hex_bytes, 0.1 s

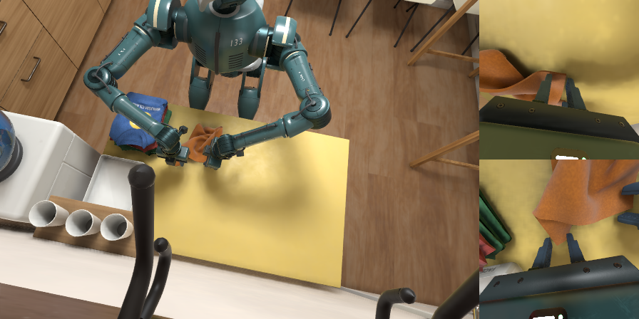R -188 1018 336, -1 100 -6, 98 0 -20, 30. L -68 1019 351, -37 93 8, -19 1 -98, 28. Base. Camera 1796, 6 94 33, 100 -6 0

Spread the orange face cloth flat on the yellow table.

800800800800800800C24800800800800800800BE9800800800
